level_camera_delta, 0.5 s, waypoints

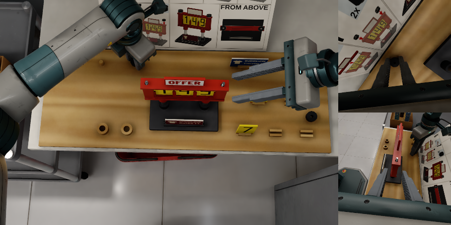R 127 863 269, -74 67 2, 3 0 100, 40. L -113 1015 391, 0 100 0, 69 0 -73, 25. Base. Camera 1040, -3 97 24, 100 3 0

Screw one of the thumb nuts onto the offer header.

R500500500 L481347408508470495476 B500500500
